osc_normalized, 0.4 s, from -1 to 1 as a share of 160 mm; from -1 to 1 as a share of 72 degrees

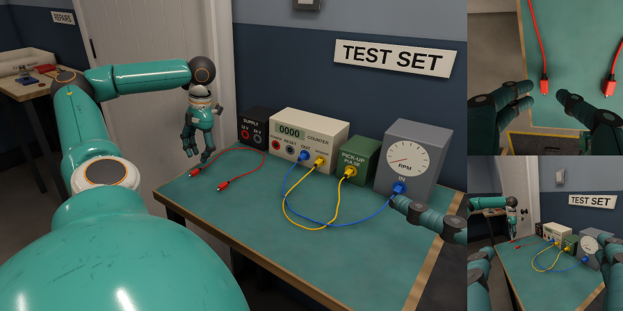R 384 -173 284, 40 91 -7, 92 -40 3, 126, tips 0 -75 146, 12 74 147, -12 74 147. L 388 439 63, -11 7 -99, 14 -99 -9, 28, tips 0 23 146, 12 -23 146, -12 -22 146. Base. Camera 16 -255 514, 50 70 -51, 80 -60 -5

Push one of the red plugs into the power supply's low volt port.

[0.000, 0.000, 0.000, 0.000, 0.000, 0.000, -1.00, 0.000, 0.000, 0.000, 0.000, 0.000, 0.000, 0.000, 0.000, 0.000, -0.024, 0.035, -0.015, 0.003, 0.014, 0.031, 0.55, 0.000, 0.000, 0.000, 0.000, 0.000, 0.000, 0.000, 0.000, 0.000, 0.000, 0.000, 0.000]
